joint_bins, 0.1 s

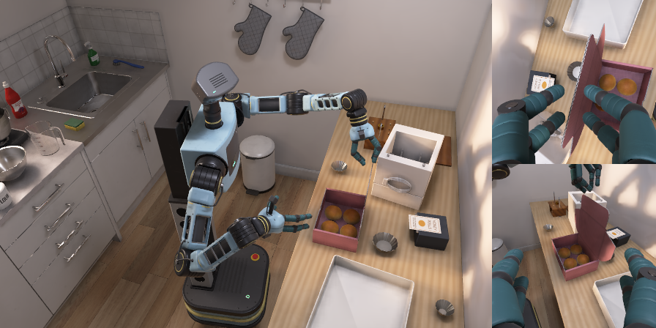R joints -13 44 54 129 -65 89 -125, 366 -307 362, 52 77 -37, 84 -55 4, 112, tips 19 -66 131, 19 66 131, -19 66 131, -19 -66 131. L joints 92 5 -57 55 73 -89 48, 621 -30 372, 31 -38 -87, -95 -7 -31, 21, tips 19 19 131, 19 -19 131, -19 -19 131, -19 19 131. Torso joints 673. Base. Camera 438 -1156 1306, -18 74 -65, 98 18 -7

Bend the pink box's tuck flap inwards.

128 128 128 128 128 128 128 255 128 128 128 128 128 128 128 128 128 128 128 128 127 127 128 125 128 130 123 50 128 128 128 128 128 128 128 128 128 128 128 128 128 128 128 128
